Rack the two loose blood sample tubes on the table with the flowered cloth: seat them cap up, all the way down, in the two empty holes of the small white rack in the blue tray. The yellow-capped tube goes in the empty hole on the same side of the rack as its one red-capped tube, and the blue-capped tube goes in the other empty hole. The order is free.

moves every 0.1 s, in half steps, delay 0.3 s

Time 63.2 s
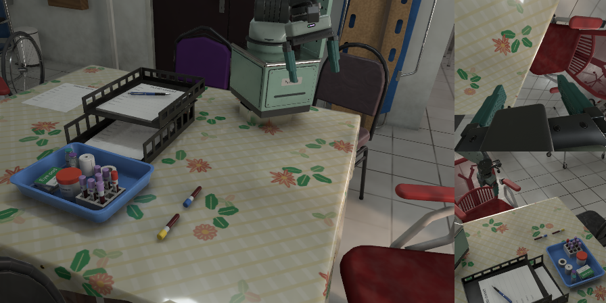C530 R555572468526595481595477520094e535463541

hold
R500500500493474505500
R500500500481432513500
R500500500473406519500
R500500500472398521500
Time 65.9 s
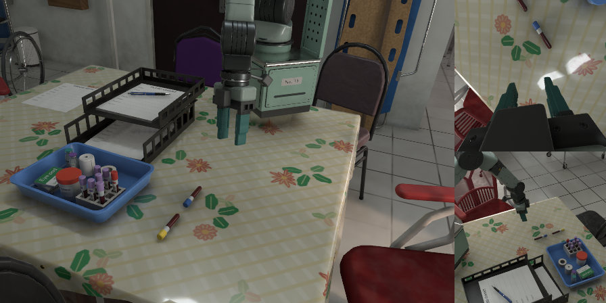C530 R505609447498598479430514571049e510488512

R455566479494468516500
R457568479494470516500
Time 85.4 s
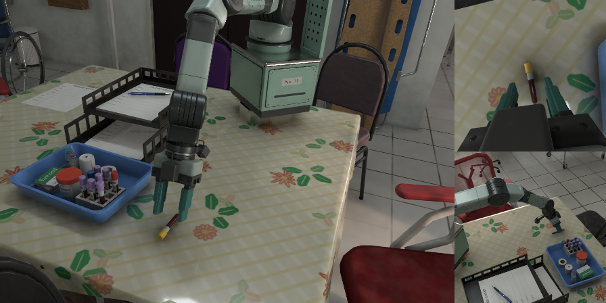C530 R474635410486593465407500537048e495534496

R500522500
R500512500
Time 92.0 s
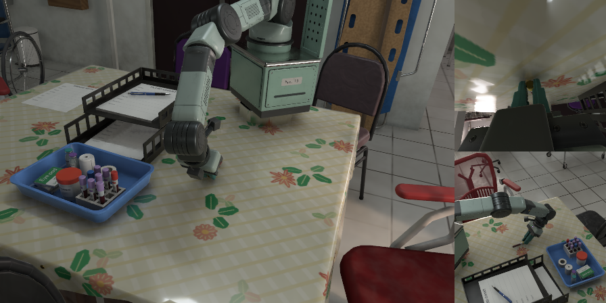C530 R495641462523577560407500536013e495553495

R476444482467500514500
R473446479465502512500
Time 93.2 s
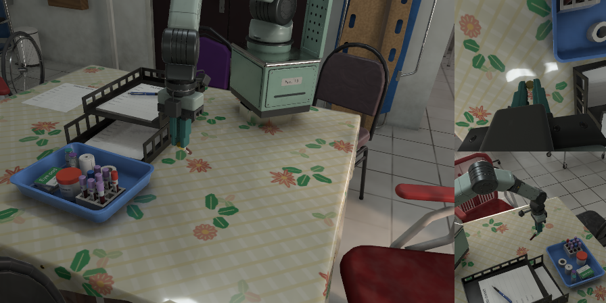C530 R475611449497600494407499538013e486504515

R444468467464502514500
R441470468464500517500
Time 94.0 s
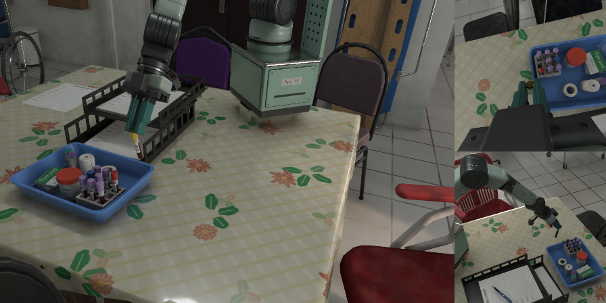C530 R451598435477581445408500539013e487495522

R482496490
R493500496
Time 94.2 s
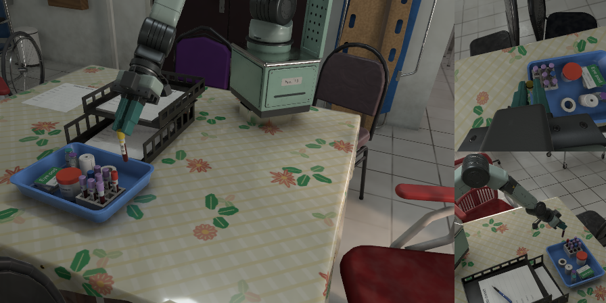C530 R444597432473572436408501539013e489496519

hold
hold
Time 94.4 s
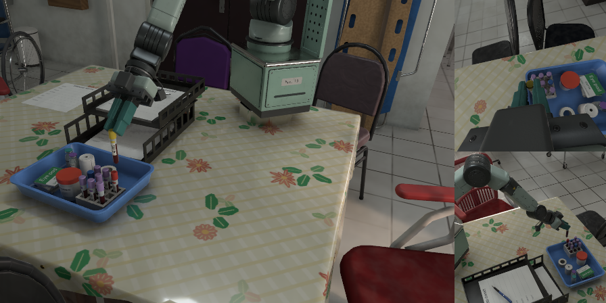C530 R441596430470566431408500540013e490497516

R496502489
R491508479
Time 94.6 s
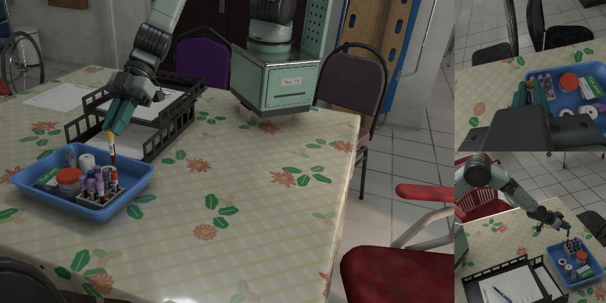C530 R441596430470566431408500540013e491497516

R488520474498500499500
R485534474
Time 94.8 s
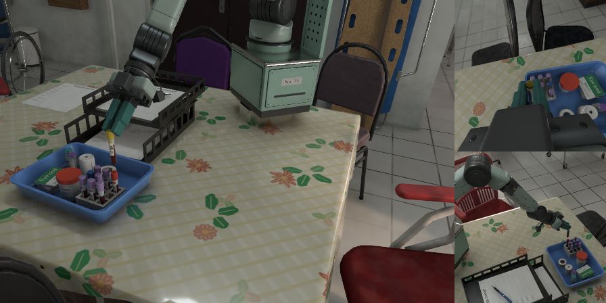C530 R441596430470566431408500540013e491498516

R490548481
R497558492e501544472
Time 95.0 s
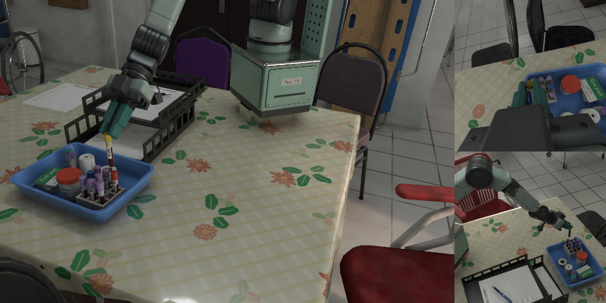C530 R440598427470566431408500540013e490499515

R500562497e505544470
R500556500e504540474
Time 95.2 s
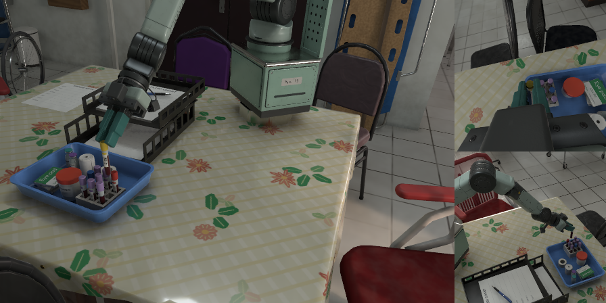C530 R438602424471566431408501540013e488504514

R500548500e501534480
R500534500e502526486
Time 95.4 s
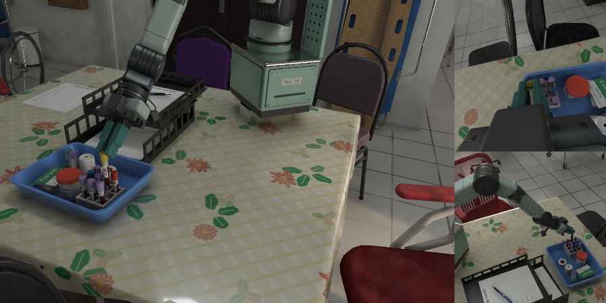C530 R438608424471566431408501540013e487508511

R499524502e499518492
R500514500e500512494
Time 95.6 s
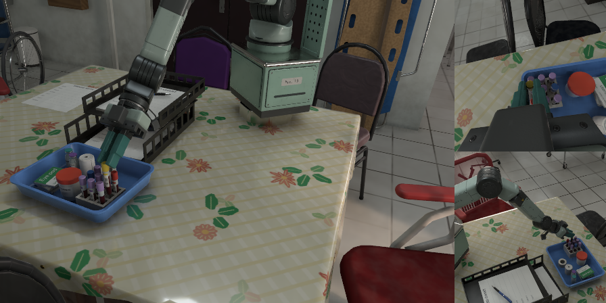C530 R438614424471566431408501540013e487513508

R500508500e500506497
Re501502498
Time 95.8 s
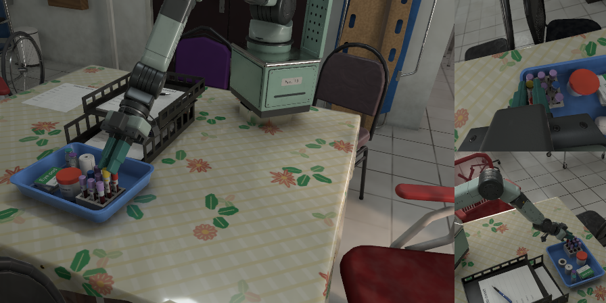C530 R438618424471566431408501540013e488516506

hold
hold
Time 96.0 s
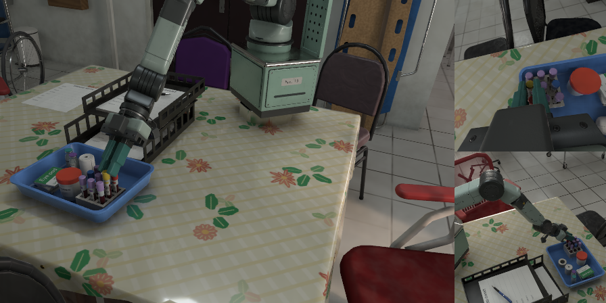C530 R438619424471566431408501540013e488517506

R500498500500500500514
R500500500500500500505
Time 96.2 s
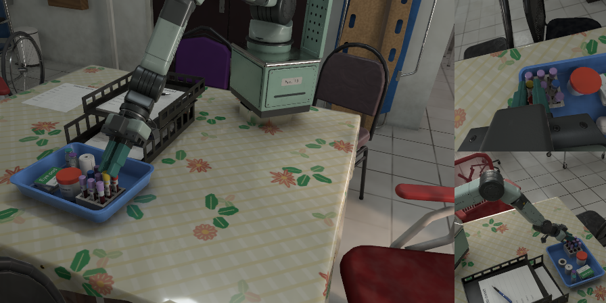C530 R438619424471566431408501540013e488518506

hold
hold
hold
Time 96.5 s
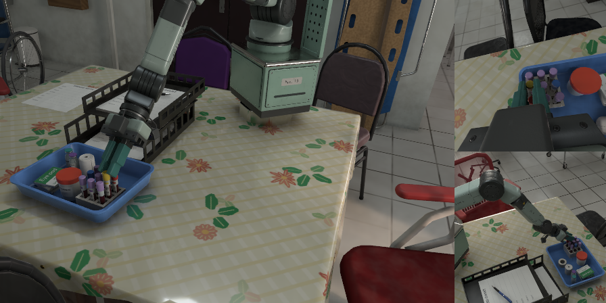C530 R438619424471566431408501540013e488517506

hold
R502494501
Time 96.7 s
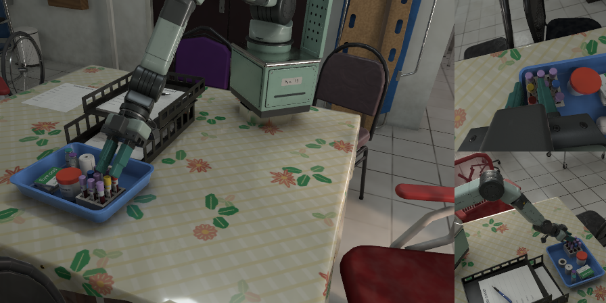C530 R438619424471566431408501540020e488517506

R503482505501500498500
R507462514508500497523
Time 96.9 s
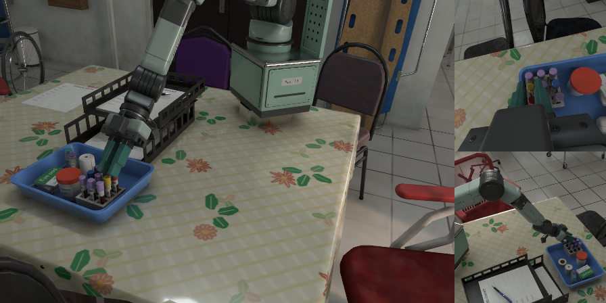C530 R438619424471566431408501540018e488518506

R513444527518500492500
R517428538526500488540
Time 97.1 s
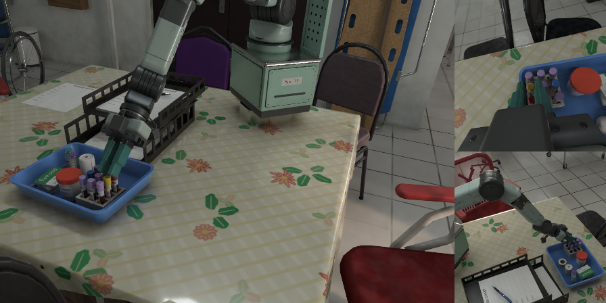C530 R438619424471566431408501540018e488517506

R519426551532500488540
R521422558535500488540
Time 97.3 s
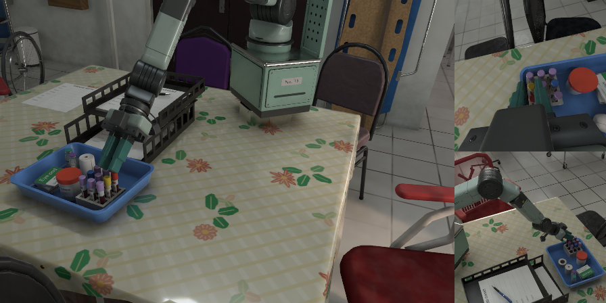C530 R439615425471568432408501540018e487513508

R526428562534498485538
R525442556529498488500
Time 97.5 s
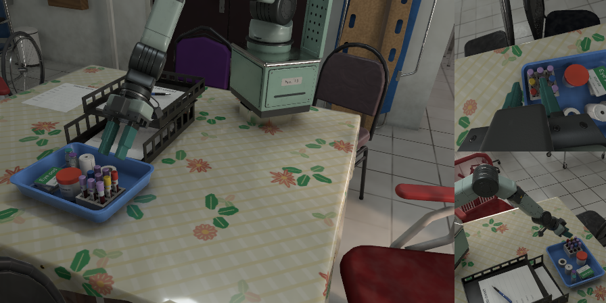C530 R441608429474575439408501540041e483506516

R519466543521498491500
R512482526514500493500
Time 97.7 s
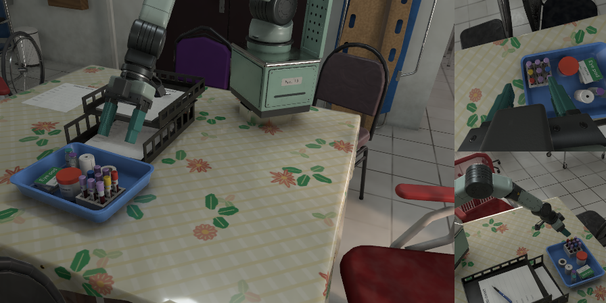C530 R443600435477583448409500541070e478500525

hold
R502498501
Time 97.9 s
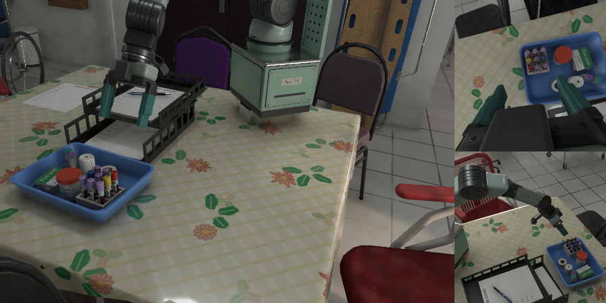C530 R446593441481589457408500540093e476497532

hold
hold
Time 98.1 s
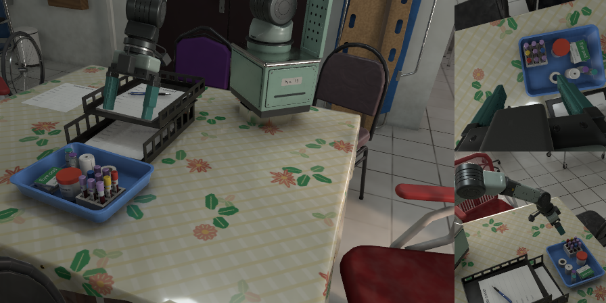C530 R447591445483591462408500540093e476495534

hold
hold
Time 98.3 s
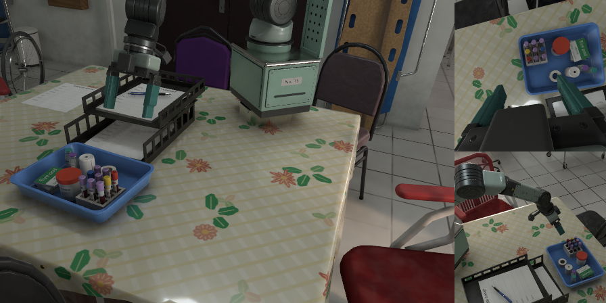C530 R447591445484591463408500540093e476495534

hold
hold
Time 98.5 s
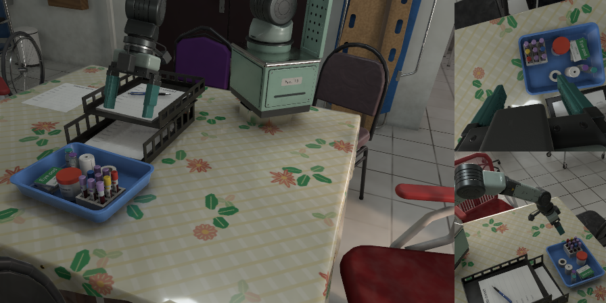C530 R447591445484591463408500540093e476495534

hold
hold
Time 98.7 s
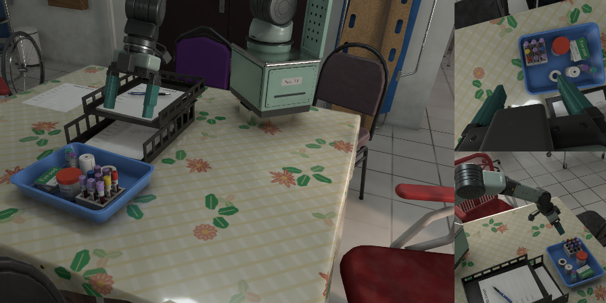C530 R447591445484591463408500540093e476495534

hold
hold
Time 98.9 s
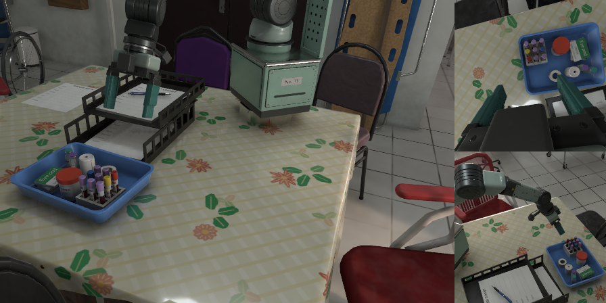C530 R447591445484591463408500540093e476495534

done
